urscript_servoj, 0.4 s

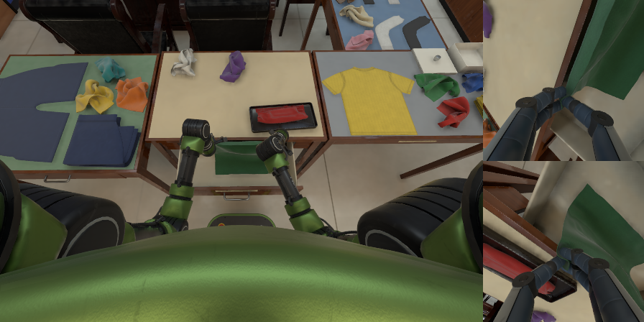R joints -23 -10 105 -49 -66 -98, 498 -148 826, 34 0 -94, -67 70 -24, 0, tips 0 -5 146, 12 3 148, -12 3 147. L joints -11 -4 104 10 -105 24, 497 139 826, 54 0 -84, -81 -24 -53, 0, tips 0 3 146, 12 -4 148, -12 -5 147. Torso joints 659. Base. Head 0 69. Camera 89 0 1638, 36 0 -93, 0 -100 0
servoj([-0.3962, -0.1716, 1.8353, -0.8471, -1.1468, -1.7161]) # right
rq_move(255) # right
set_thumb([0.000, -0.005, 0.146]) # right
set_index([0.012, 0.003, 0.148]) # right
set_middle([-0.012, 0.003, 0.147]) # right
servoj([-0.1849, -0.0643, 1.8233, 0.1768, -1.8306, 0.4260]) # left
rq_move(255) # left
set_thumb([0.000, 0.003, 0.146]) # left
set_index([0.012, -0.004, 0.148]) # left
set_middle([-0.012, -0.005, 0.147]) # left
set_torso([0.659])
set_base([0.000, 0.000, 0.0000])
set_head([0.0002, 1.1982])

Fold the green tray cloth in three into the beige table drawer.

servoj([-0.4245, -0.2411, 1.8843, -0.8641, -1.1558, -1.6800]) # right
set_thumb([0.000, 0.010, 0.138]) # right
set_index([0.012, -0.010, 0.141]) # right
set_middle([-0.012, -0.008, 0.142]) # right
servoj([-0.2091, -0.1366, 1.8827, 0.1780, -1.8151, 0.4483]) # left
set_thumb([0.000, -0.012, 0.138]) # left
set_index([0.012, 0.008, 0.141]) # left
set_middle([-0.012, 0.006, 0.142]) # left
set_base([0.000, 0.000, 0.0001])
